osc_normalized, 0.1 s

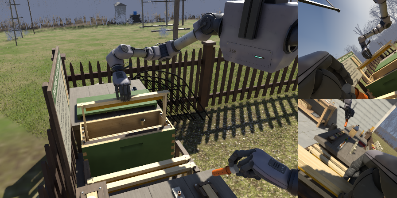R 446 -400 263, 5 16 -99, 29 94 16, 21, tips 15 29 124, 22 65 125, 5 65 125, -12 65 121, -31 60 109. L 457 244 293, 21 -69 -69, -7 70 -71, 16, tips 14 -31 124, 22 -60 124, 5 -64 125, -12 -43 56, -28 -40 51. Base. Camera 956 468 783, -53 -71 -47, -80 61 -1

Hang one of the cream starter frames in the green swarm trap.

[0.000, 0.003, -0.132, 0.000, 0.000, 0.000, 0.86, 0.000, 0.000, 0.000, 0.000, 0.000, 0.000, 0.000, 0.000, 0.000, 0.000, 0.000, 0.000, 0.000, 0.000, 0.000, 0.000, 0.000, 0.000, 0.000, 0.000, 0.000, 0.99, 0.000, 0.000, 0.000, 0.000, 0.000, 0.000, 0.000, 0.000, 0.000, 0.000, 0.000, 0.000, 0.000, 0.000, 0.000, 0.000, 0.000, 0.000]
